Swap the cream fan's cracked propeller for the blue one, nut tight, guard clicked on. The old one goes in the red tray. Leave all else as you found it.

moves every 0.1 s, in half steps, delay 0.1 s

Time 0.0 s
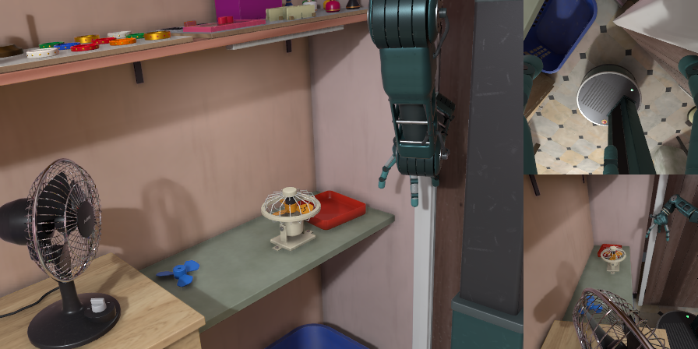C520 R593636583501600501579500439148t500416653i573542653m427542653e578587512

hold
R491498496502498501500t500506500i495497500m505497500
R475496491503494502500t500512500i490494500m510494500
R453492481506488502500i490494500m510494500
R429490472509484504500t500509500i491495500m509495500
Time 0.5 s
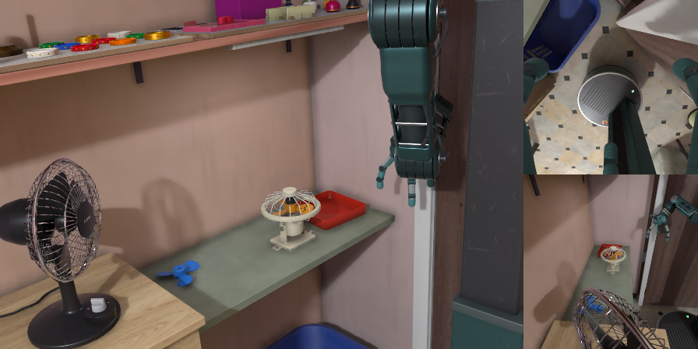C520 R587635581500600504582503443131t500426653i564537653m436537653e576589509

R415488465513480506500t500506500i491495500m509495500
R406486461514478507500t500505500i491495500m509495500
R403486462514476507500t500505500i491495500m509495500
R404486463513476506500t500507500i491495500m509495500
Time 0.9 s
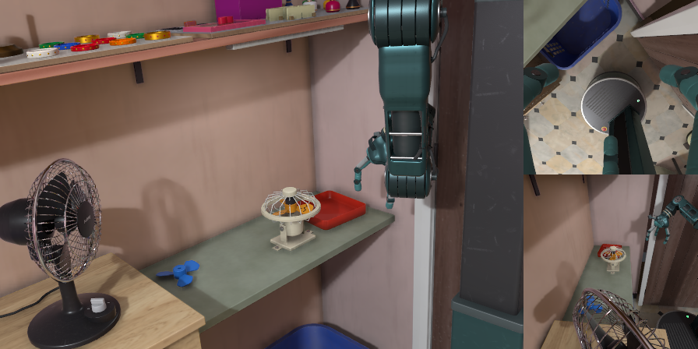C520 R567632573494599514590512458111t500433653i554531653m446531653e568595497

R406486464513476506500t500508500i490495500m509495500
R404486463514476507500t500508500i490494500m510494500
R404488463514478507500t500508500i490494500m510494500
R404488463513478506500t500508500i490494500m510494500
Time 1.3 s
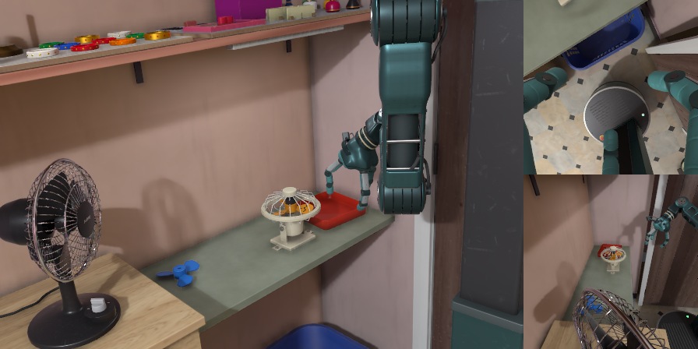C520 R546629566487596523595519476087t500443653i543525653m457525653e562598486

R403486462513476509500t500508500i490494500m510494500
R404486463513476509500t500508500i495497500m505497500
R406486464514476507500t500511500i496498500m505497500
R404486463514476507500t500512500
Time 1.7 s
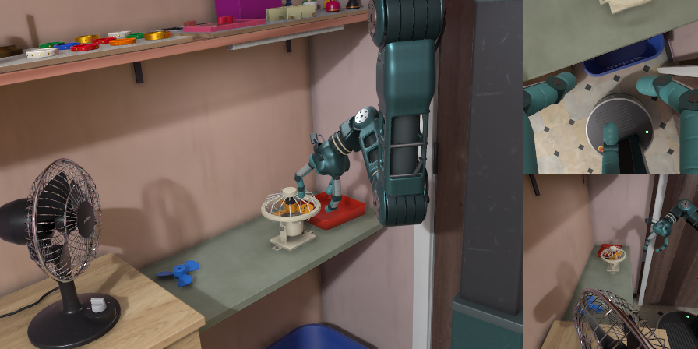C520 R525626558478593530597525496068t500453653i535520653m465520653e560599477

R404486463514476507500t500505499i491495498m509495498
R404486463514476507500t500517495i476486491m523487491
R404486463512476508500t500505499i495497499m504498499
R404488463512476508500t500500501i507504502m493504502
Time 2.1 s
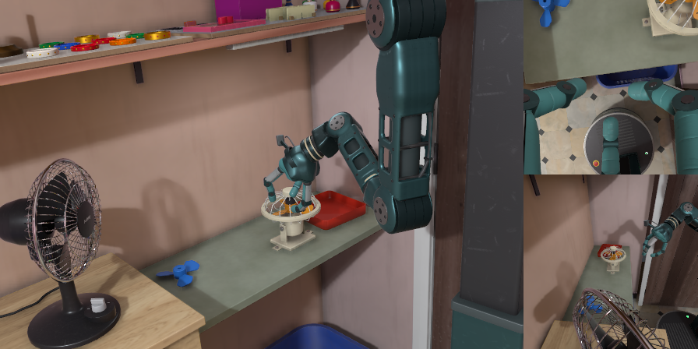C520 R503623549468588534595528516034t500469650i519511648m481511648e560599474

R409488466514478507500i514508504
R414488467514478507500
R428490474510482507500
R449492483507488504500
